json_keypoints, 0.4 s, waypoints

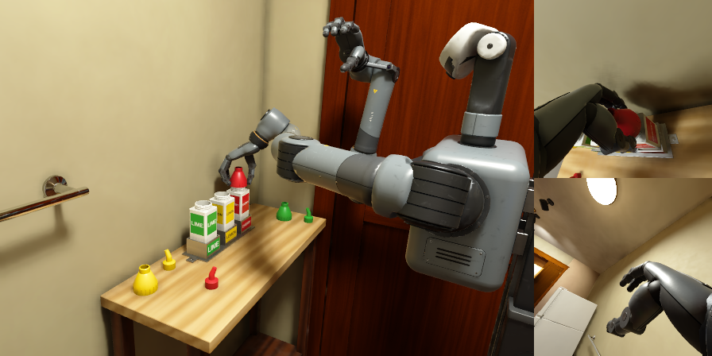R 367 -40 573, -4 95 -32, 12 32 94, 68, tips 17 4 124, 27 89 125, 6 89 125, -16 89 121. L 698 -89 174, 0 0 -100, -86 -50 0, 49, tips 16 -14 124, 27 -80 125, 6 -81 125, -15 -74 121. Base. Camera 18 837 521, 51 -82 -28, -84 -54 4
{"right": {"points": [372.5, -153.7, 610.9, 362.3, -54.4, 531.0, 372.6, -25.9, 614.0], "thumb": [16.7, 4.3, 123.6], "index": [27.4, 88.9, 124.7], "middle": [5.6, 89.3, 124.8], "ring": [-16.3, 88.7, 121.2]}, "left": {"points": [697.9, -89.0, 294.0, 667.9, -106.3, 173.9, 727.8, -71.2, 174.0], "thumb": [16.4, -14.3, 123.6], "index": [26.6, -80.1, 124.7], "middle": [5.6, -80.6, 124.6], "ring": [-15.0, -74.3, 121.3]}, "base": [0.0, 0.0, 0.000]}

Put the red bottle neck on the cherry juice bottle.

{"right": {"points": [372.5, -153.6, 611.0, 362.3, -54.4, 530.8, 372.7, -25.7, 614.3], "thumb": [16.9, 3.8, 123.6], "index": [27.8, 88.3, 124.7], "middle": [5.6, 89.0, 124.8], "ring": [-16.8, 88.8, 121.2]}, "left": {"points": [698.6, -88.2, 288.6, 675.1, -101.7, 168.6, 722.0, -74.3, 168.6], "thumb": [18.3, -34.3, 120.6], "index": [25.6, -67.6, 123.0], "middle": [5.6, -73.7, 123.7], "ring": [-15.4, -74.1, 121.3]}}
